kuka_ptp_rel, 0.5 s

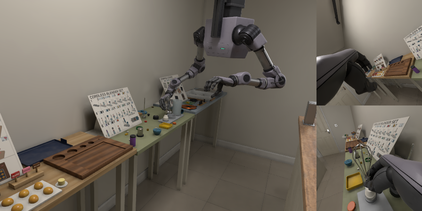R joints -36 30 106 80 -25 -12, 279 -279 893, 12 66 -74, 99 -13 4, 5, tips 15 37 124, 21 57 126, 5 57 125, -12 43 56, -28 40 50. L joints -40 17 139 0 -19 5, 370 280 1144, 67 -2 -74, -72 22 -66, 40, tips 15 -19 124, 23 -74 125, 5 -75 125, -13 -75 122, -34 -75 109. Torso joints 648. Base. Camera 1277 1230 1393, -50 -83 -26, -86 51 6

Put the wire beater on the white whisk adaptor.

R: PTP_REL {A1 0.77, A2 -0.39, A3 -1.64, A4 1.88, A5 -0.31, A6 -2.40}
R: GRIP(0.0)
L: PTP_REL {A1 0.02, A2 -0.04, A3 0.01, A4 0.07, A5 -0.02, A6 -0.09}
L: GRIP(40.3)
